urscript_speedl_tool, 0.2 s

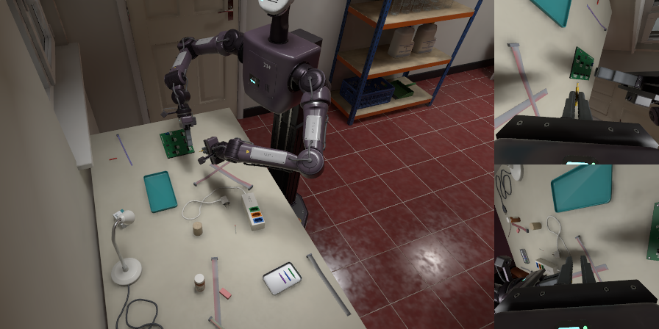R -223 1008 1163, 18 83 -53, -29 56 77, 15. L -150 1025 1138, -48 58 66, -34 -82 47, 5. Base. Camera 1178, 3 70 72, 100 -4 0

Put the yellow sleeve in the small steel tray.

speedl(in_tool([0.121, 0.035, -0.047, -0.19, 0.15, -1.12]), a=5) # right
rq_move(209) # right
speedl(in_tool([0.029, -0.156, -0.157, 0.44, 0.04, -0.50]), a=5) # left
rq_move(255) # left
set_base([0.000, 0.000, 0.00])
